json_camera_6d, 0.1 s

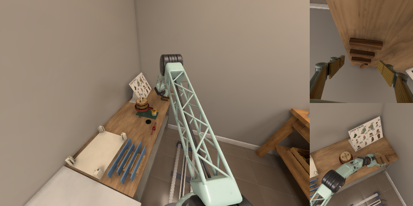R 150 -108 1396, 31 8 95, -92 -22 32, 120. Base. Head -20 36. Camera 1601, 0 -81 -58
{"arm": {"position": [0.150, -0.108, 1.396], "rotation": [-0.230, 0.973, -0.005, -0.924, -0.217, 0.316], "gripper": 0.120}, "base": [0.000, 0.000, 0.000], "head": [-0.351, 0.621]}

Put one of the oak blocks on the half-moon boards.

{"arm": {"position": [0.153, -0.096, 1.415], "rotation": [-0.230, 0.973, -0.004, -0.923, -0.217, 0.317], "gripper": 0.120}, "base": [0.000, 0.000, 0.000], "head": [-0.351, 0.621]}
